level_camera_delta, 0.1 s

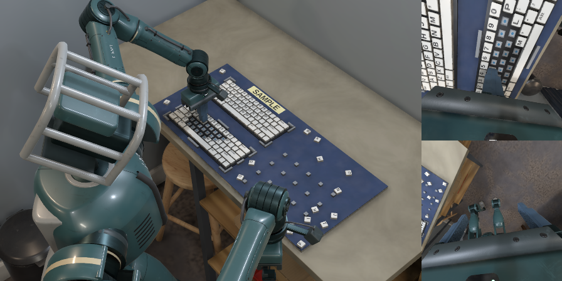R 36 1107 699, 0 100 0, -5 0 -100, 110. L -121 1358 1389, 0 100 0, -79 0 -61, 0. Base. Camera 1395, -5 72 69, 100 7 0

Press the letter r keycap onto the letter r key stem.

L500507500500500500501 B500500500
